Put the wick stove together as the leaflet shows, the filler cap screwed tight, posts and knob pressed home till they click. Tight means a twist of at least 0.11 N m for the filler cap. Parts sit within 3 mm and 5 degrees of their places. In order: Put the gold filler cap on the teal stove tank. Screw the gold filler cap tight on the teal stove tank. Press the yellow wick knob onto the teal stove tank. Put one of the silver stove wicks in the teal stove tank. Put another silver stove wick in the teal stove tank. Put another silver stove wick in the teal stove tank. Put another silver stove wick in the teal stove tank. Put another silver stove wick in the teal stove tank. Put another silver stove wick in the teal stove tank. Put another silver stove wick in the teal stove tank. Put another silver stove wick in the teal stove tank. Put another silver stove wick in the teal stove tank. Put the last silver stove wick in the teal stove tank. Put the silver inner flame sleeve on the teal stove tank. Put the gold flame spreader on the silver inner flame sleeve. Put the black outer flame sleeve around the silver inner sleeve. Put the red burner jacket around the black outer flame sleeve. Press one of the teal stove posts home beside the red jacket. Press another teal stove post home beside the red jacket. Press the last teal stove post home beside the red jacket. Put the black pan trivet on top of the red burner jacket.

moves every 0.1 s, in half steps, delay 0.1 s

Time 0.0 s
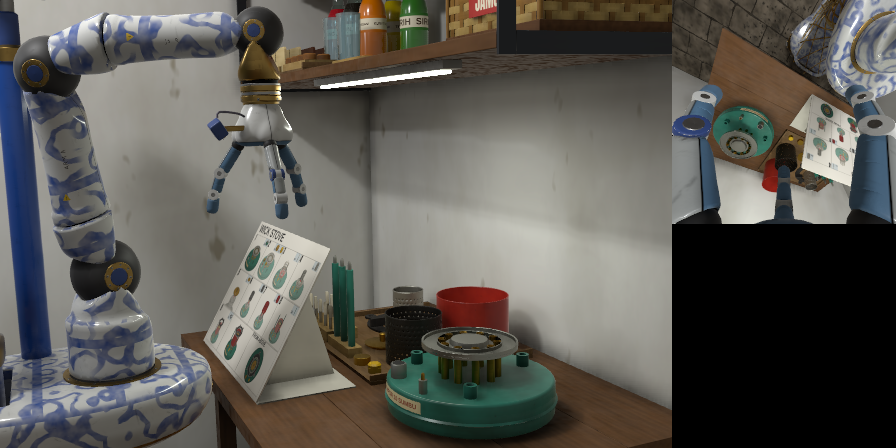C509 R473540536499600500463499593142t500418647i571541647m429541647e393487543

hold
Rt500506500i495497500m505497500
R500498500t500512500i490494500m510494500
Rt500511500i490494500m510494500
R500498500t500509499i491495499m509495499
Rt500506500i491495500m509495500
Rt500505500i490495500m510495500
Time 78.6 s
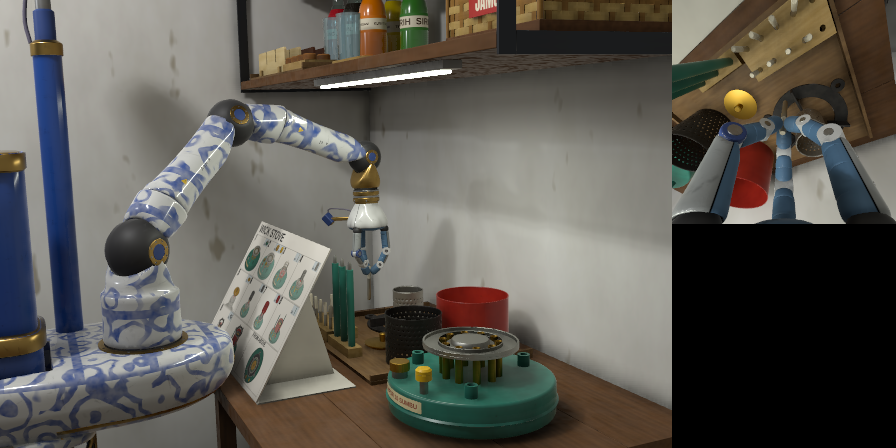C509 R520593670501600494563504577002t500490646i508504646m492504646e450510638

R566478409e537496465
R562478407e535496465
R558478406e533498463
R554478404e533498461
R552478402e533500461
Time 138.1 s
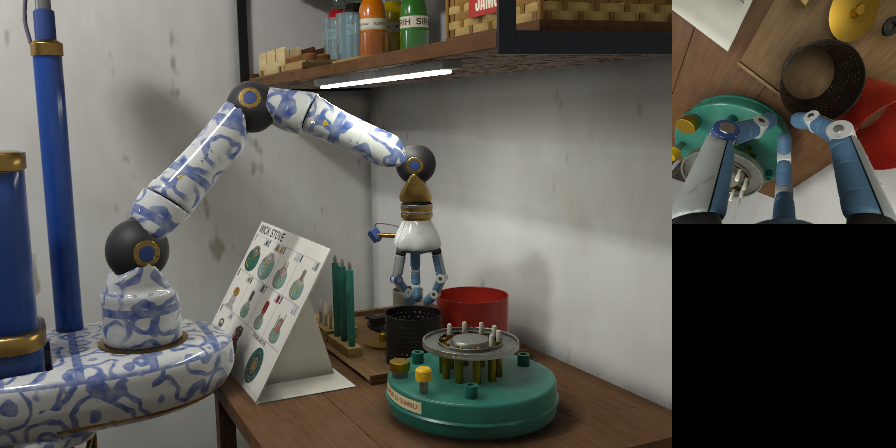C509 R535595610500600499585500553020t500482647i516509646m485509647e459502616

R469514608502484500500
R467514608500484502500
R463514607500482500500
R459516607502482500500
R457514605502484500500e475506540
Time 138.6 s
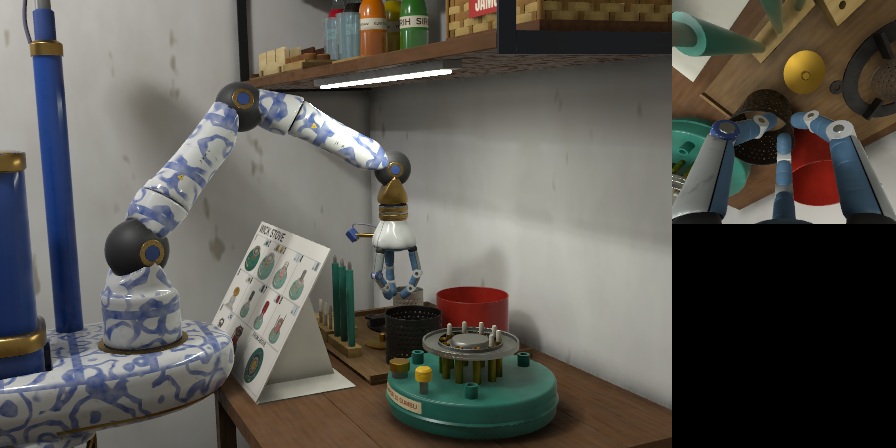C509 R526599638500600499575500566020t500482647i516509646m485509647e453502625

R453512605500486500500e472508542
R447510602500486500500e469506538
R436510593502488500500e465502531
R429510582502490500500
R429510560
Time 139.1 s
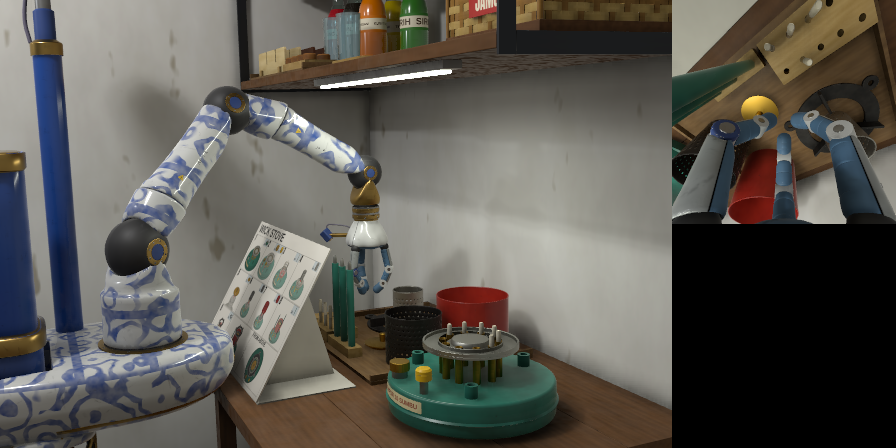C509 R511602664500600500567500575020t500482647i516509646m485509647e444503635

R439512537
R465508515500498502500
R486504503500498502500
hold
R500500500
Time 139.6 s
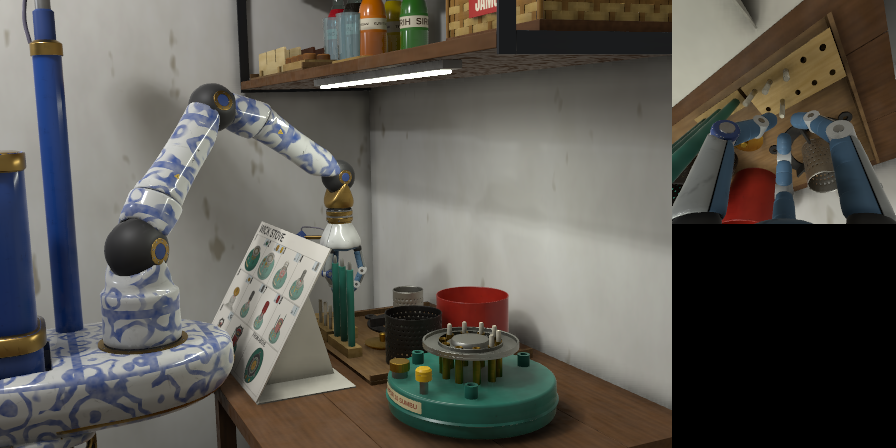C509 R501605671500600500565500576020t500482647i516509646m485509647e440502636

R502502500m501499500
R500520498i499500500
R500536496
R500538498
R500530500
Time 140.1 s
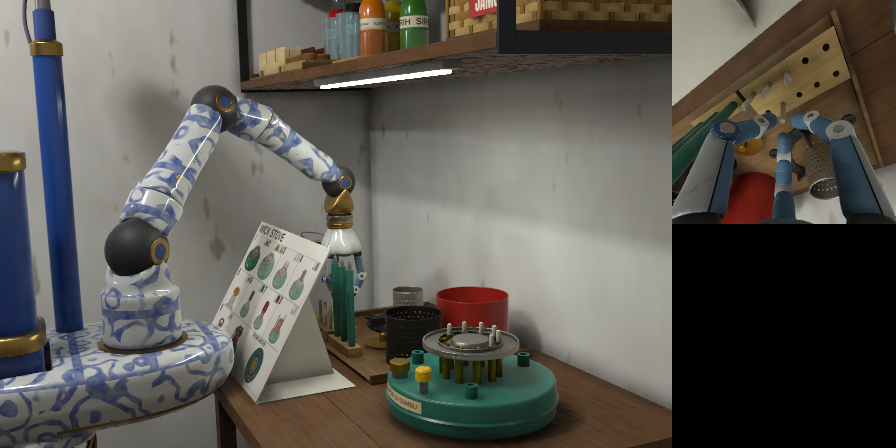C509 R501610671499600500565501576019t500482647i515509646m485508647e441504637

R498516498m499500500
hold
hold
hold
Rt500503500i498499500m503499500
R500500500t500505500i496498500m505498500
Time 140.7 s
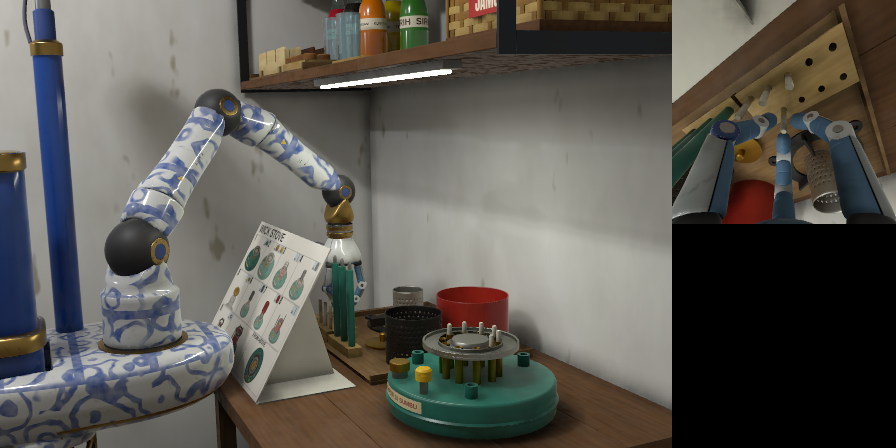C509 R500612671500600500565500576018t500483647i515508646m485508647e442505638

Rt500505500i496498500
Rt500505500i496498500m505497500
Rt500505500i496497500m505497500
Rt500505500i496497500m505497500
Rt500501500i499499500m501499500
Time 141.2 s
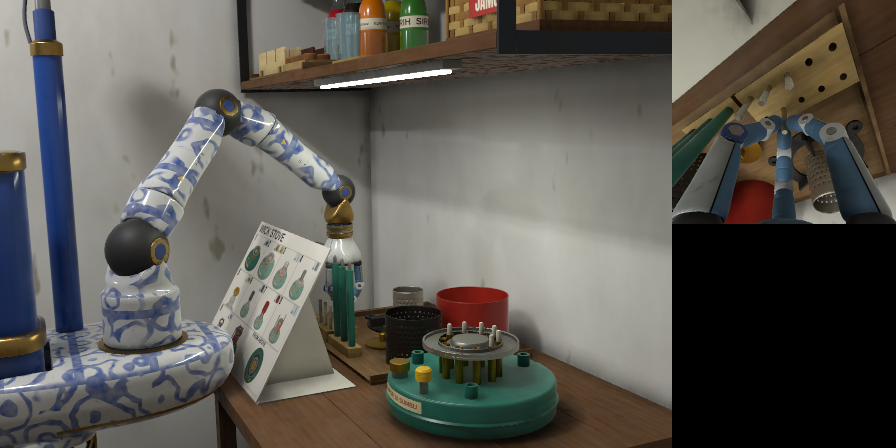C509 R500613671500600500565500576005t500490647i510506647m491505648e442505638

Rt500504497i494497496m506496496
Rt500508495i489494493m511493492
Rt500511494i486492491m514492490
R500496500i487493492m513493491
R500476500m512493492
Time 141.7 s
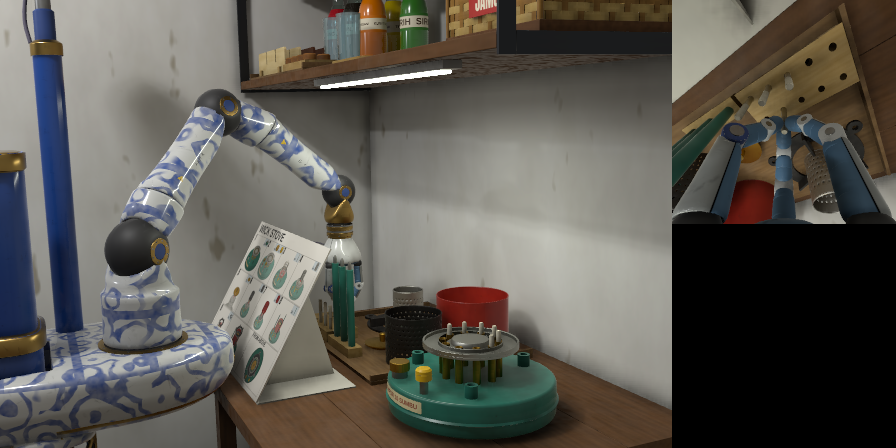C509 R500612671500600500565501576002t500491646i509505646m493504646e442505638

R504452498
R515436493
R531432486500502500500
R554440472500504500500
R574450458500506500500
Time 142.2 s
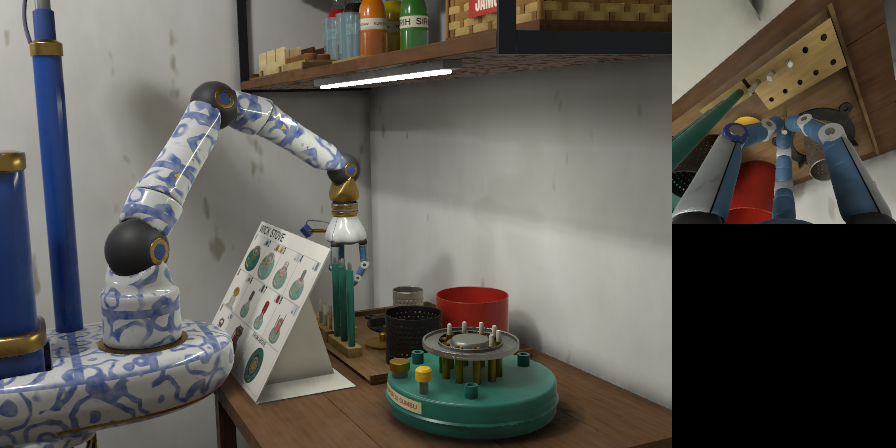C509 R507597668500600500566500575002t500491646i509505646m493504646e442501633

R585460443500508500500e541514489
R586466435500510500500
R578472430500512500500
R576474426500512500500
R571478420500512500500
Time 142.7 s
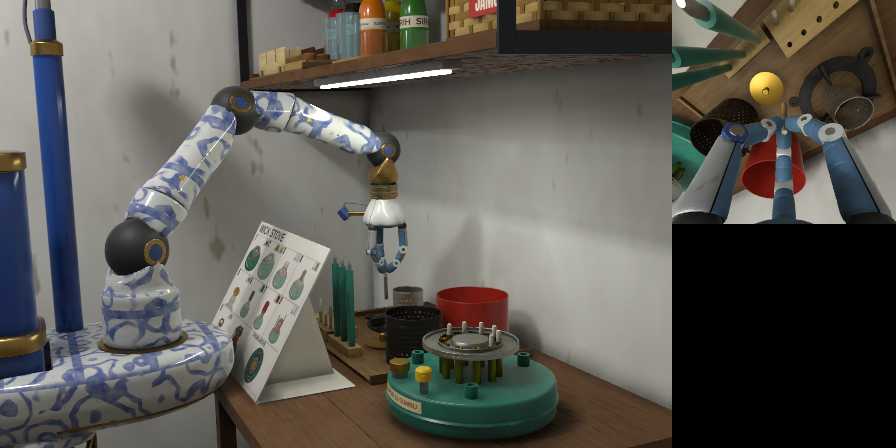C509 R529588651499600500572500569002t500491646i509505646m493504646e454505628

R567480415500514498500
R561480411498514498500
R558480408498514500500
R554482406500514500500
R548484402500514498500
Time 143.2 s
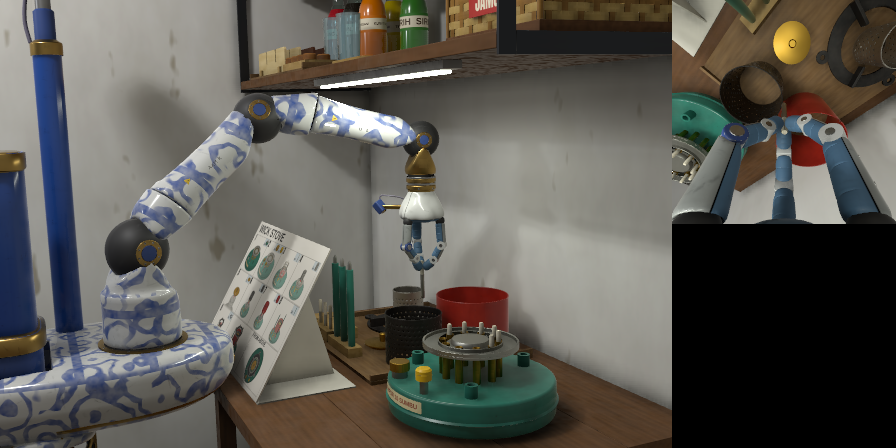C509 R545583628499600500581501559002t500491646i509505646m493504646e466509618

R540484399500516498500
R537486397500516500500e533518463
R533486396500514500500
R527486396498514500500
R521486393498514500500i487492492m512494493
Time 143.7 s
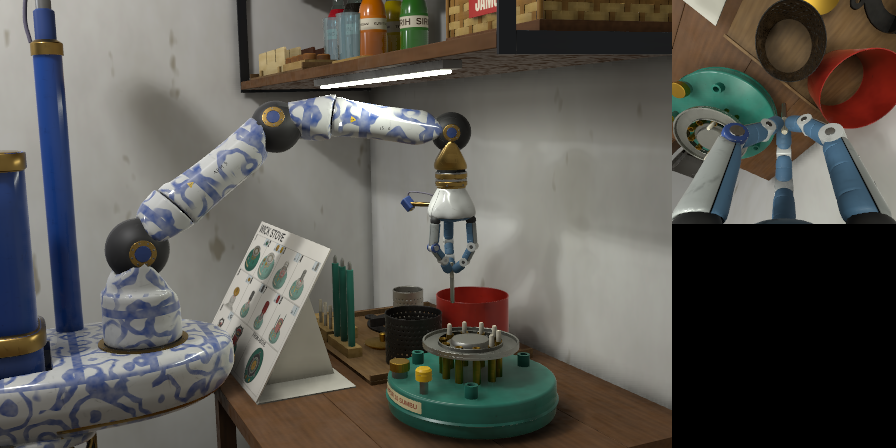C509 R555579601499600500588500548002t500491646i509505646m493504646e474513607

R517488391500512500500
R511490393500512500500
R507488390498512498500
R501488392498510498500
R495492391500510500500
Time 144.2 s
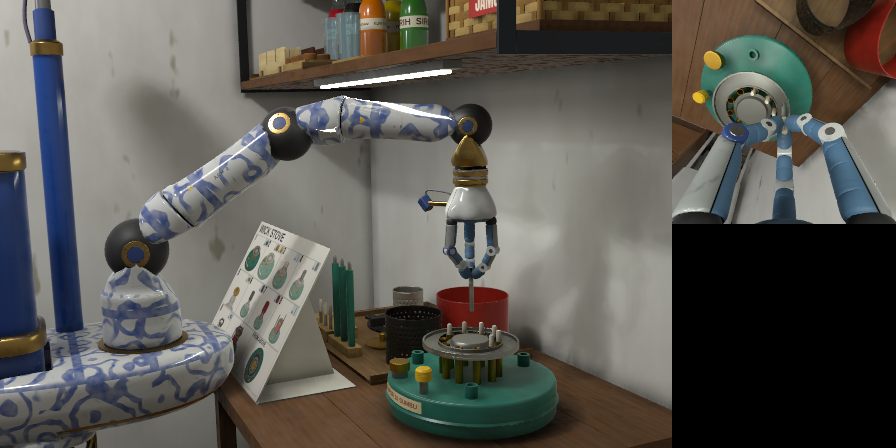C509 R558576572500600500593500538002t500491646i509505646m493505646e479515592

R489496391500508500500
R486500397500506500500
R486516423m511492493
R490530451
R494524479
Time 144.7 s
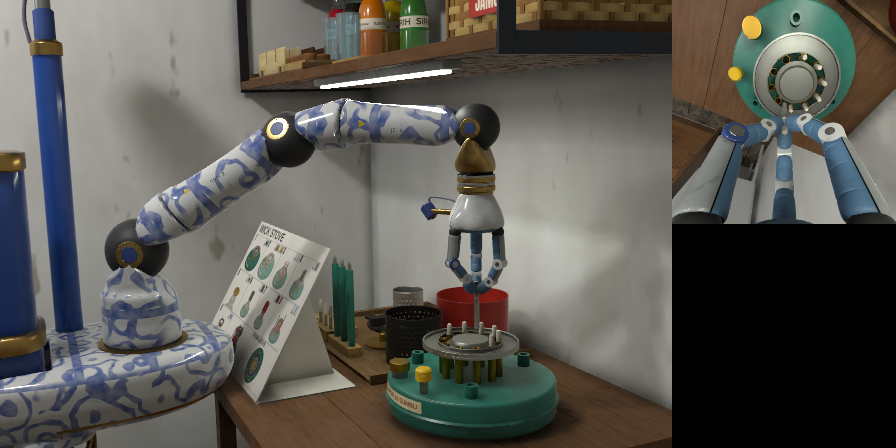C509 R555579549500600501594500534002t500491646i509504646m493505646e480517581

R497510494498500500500
hold
hold
R500510500
R500520500
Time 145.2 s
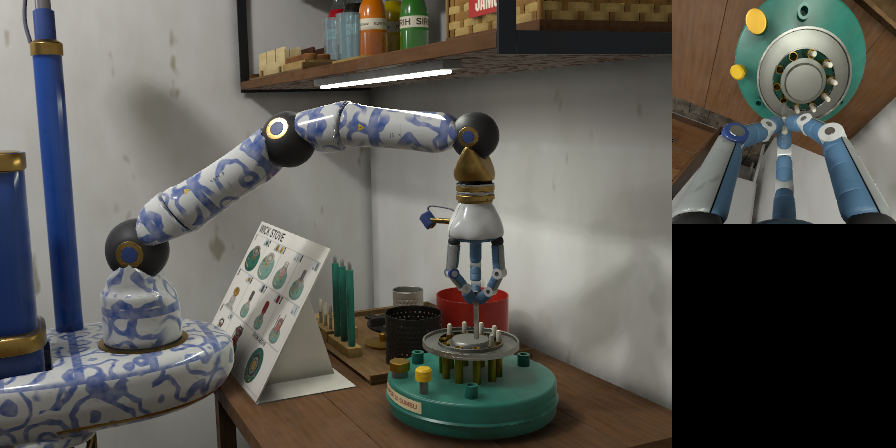C509 R554581548500600500594500534002t500491646i509504646m493505646e480517581

R500524500e505506510
R500522500
R500524502
R500528500i486494491m510492493
R500538500
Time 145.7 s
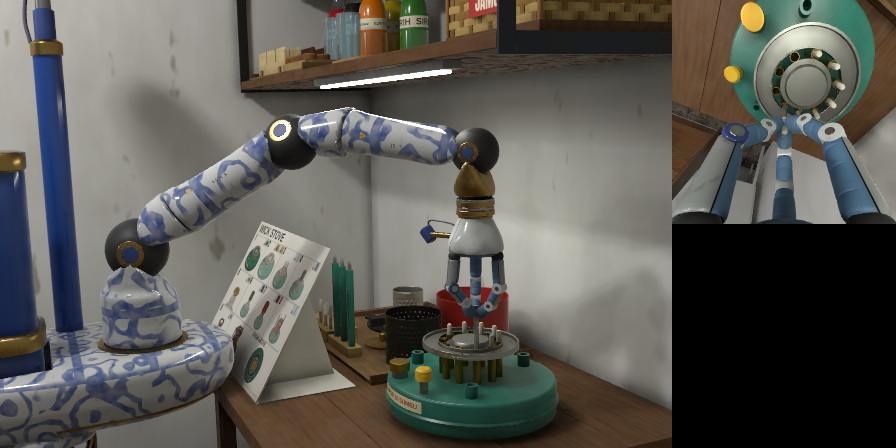C509 R554588549500600500594500534002t500491646i509505646m493505646e481519583

R500544500
R500548500
R500544500
R500528500
hold
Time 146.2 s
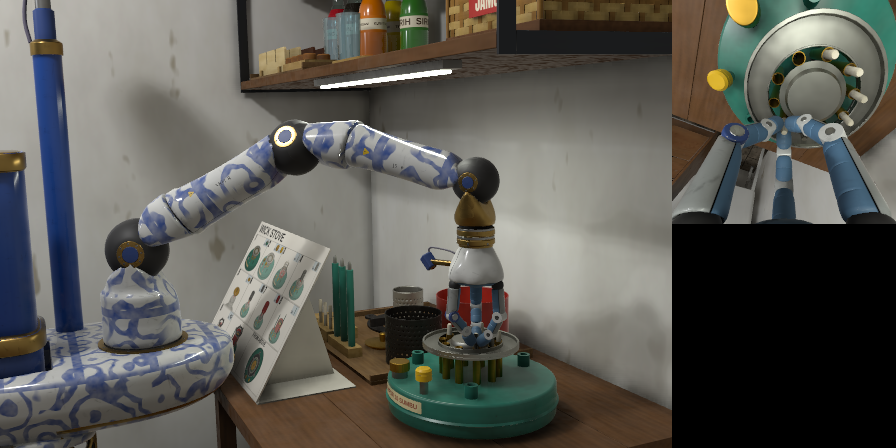C509 R554599548500600500594500534002t500491646i508505646m492504646e483521583

hold
hold
R500498500t500505498i493497497m506496497
Rt500501500i499500500m501500500
R500498500t500499500i501500500m499500500
Rt500499499i501501499m499501499
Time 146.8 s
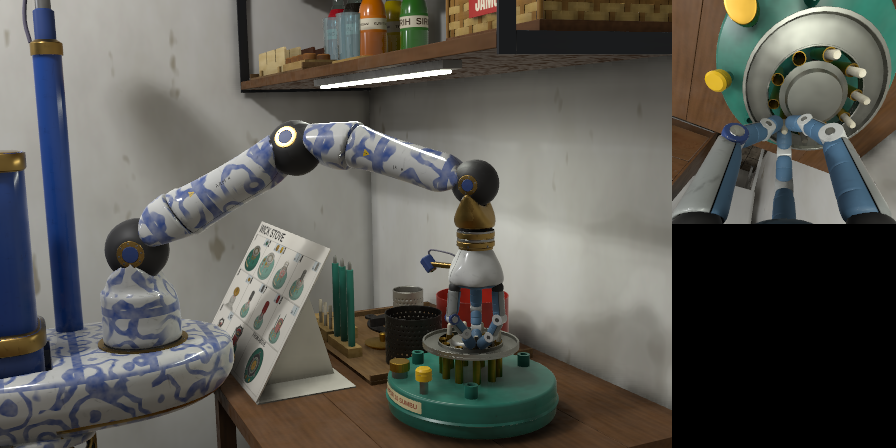C509 R554599548500600500594500534005t500490647i510506647m491505647e483521583

Rt500498499i501501499m498501499
Rt500497500i502501500m498501500
Rt500494500i505503500m494503500
R500494500
R500474502
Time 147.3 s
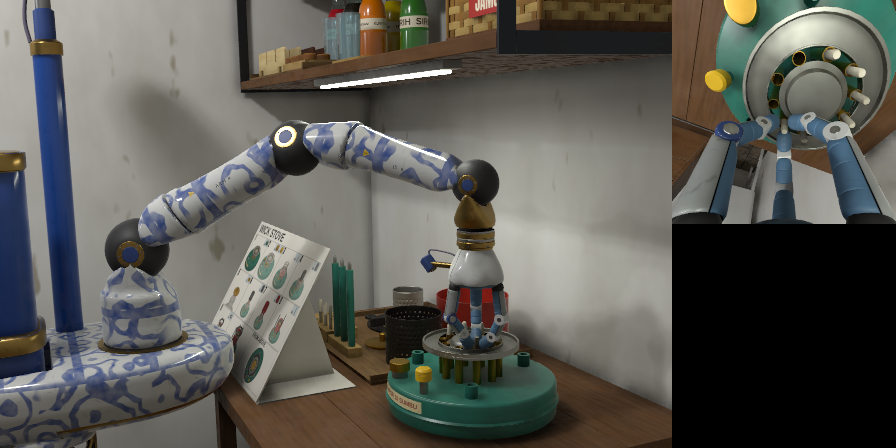C509 R554598548500600500594500534016t500484646i514508646m486508646e483521583

R497454510i501501501
R488458545500498500500
R479476583500496500500i500500501
R475492606500492500500
R475500612500490500500e466466567
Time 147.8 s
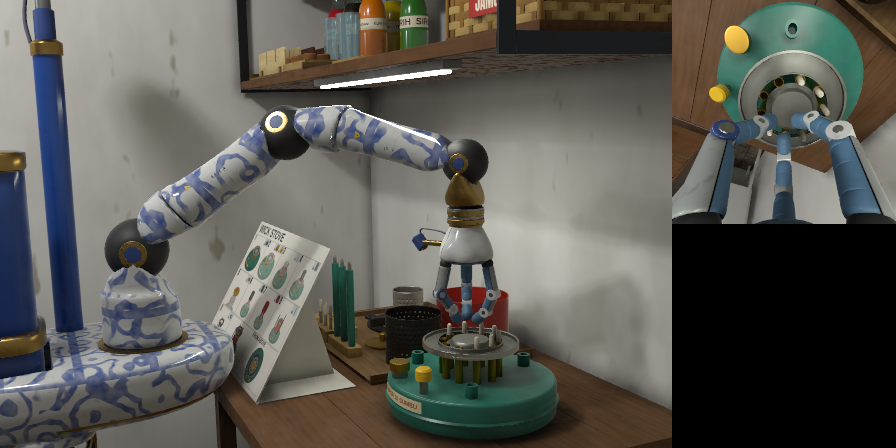C509 R551591563500600500593500536019t500483646i515509647m485509646e477512592

R475506612500490502500e469474566
R475506612500490502500e469478558
R475506612502488502500e468480552
R475508610502486500500
R473510610500484500500
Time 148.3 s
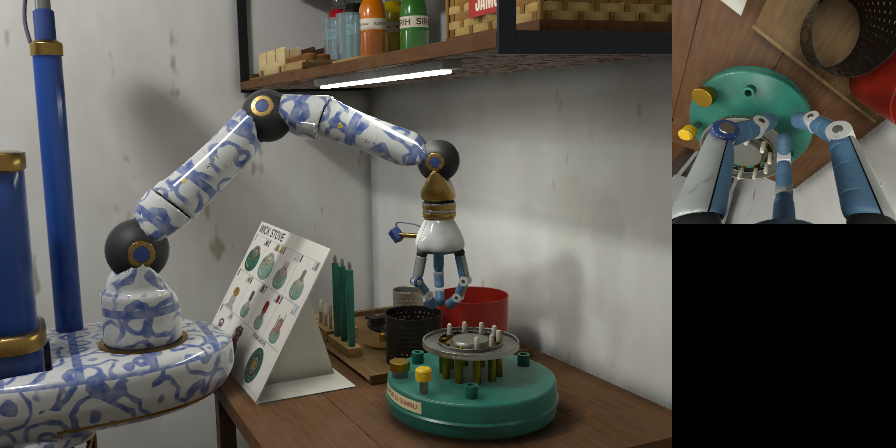C509 R544593593500600500589500546019t500483646i515509647m485509646e468506608

R471508612500484500500
R469508612500484502500
R469508610502486500500
R467508608502486500500
R463506609500484500500
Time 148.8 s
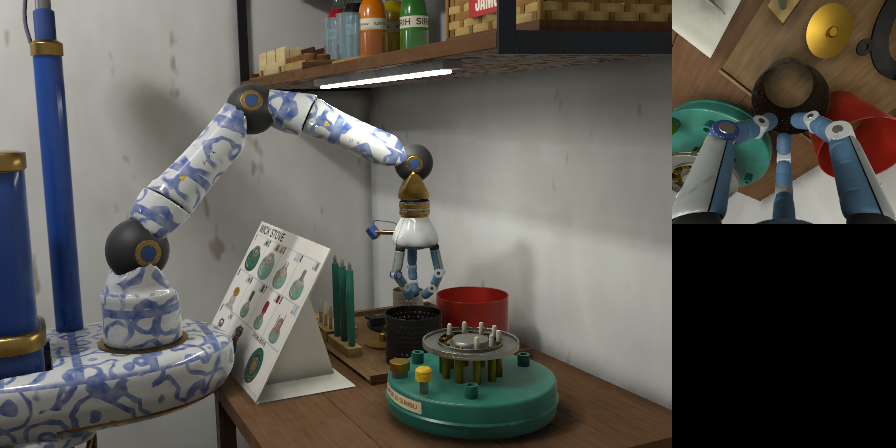C509 R535595622500600500581500558019t500483646i515509647m485509646e460503618

R459508609500484502500e471500542
R457508607502484500500e470502542
R451506602502484500500
R448506600500486500500
R442506598500486500500
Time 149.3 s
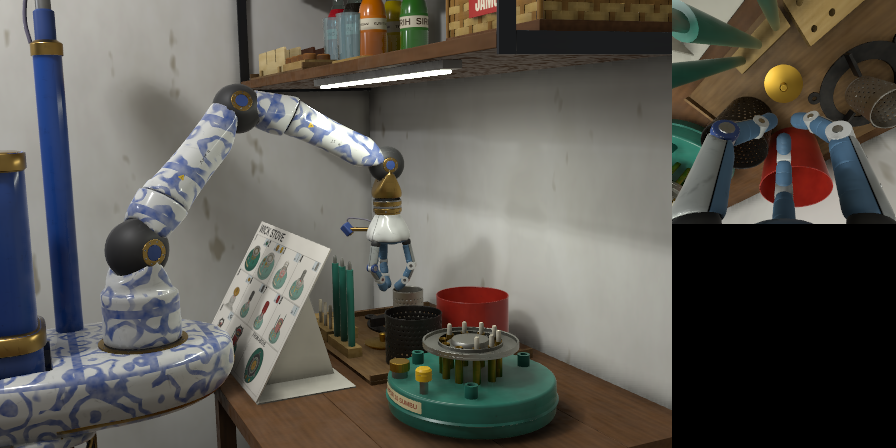C509 R523597649500600500572500569019t500483646i515509647m485509646e451503628

R434506595502488500500
R425506586502488502500
R417506580500488502500
R410510565500490500500
R406514548502492500500e445482510
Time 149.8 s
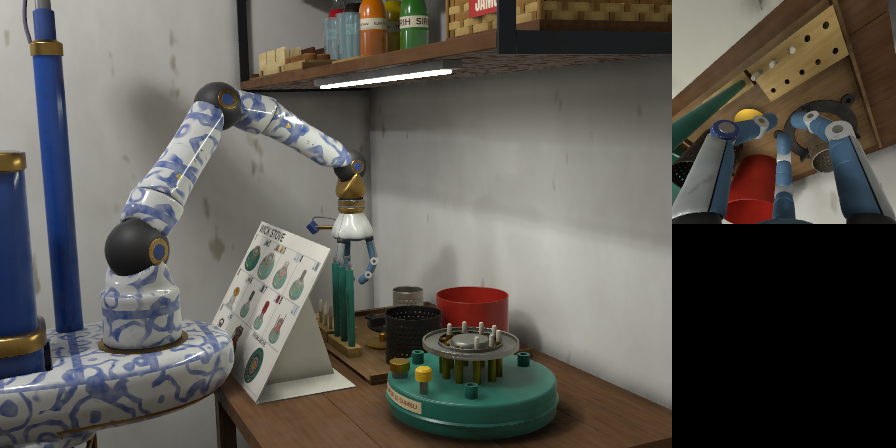C509 R503599671500600499564500576019t500483646i515509647m485509646e440500634

R415524529
R437532513
R466524503
hold
hold
